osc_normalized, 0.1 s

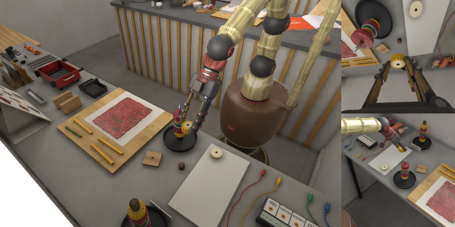R 664 107 219, 52 6 -85, -11 99 0, 46. Base. Camera 1024 493 759, -43 -59 -68, -78 62 -4

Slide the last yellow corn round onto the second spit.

[-0.048, -0.100, 0.078, 0.002, 0.009, -0.030, 0.36, 0.000, 0.000, 0.000]
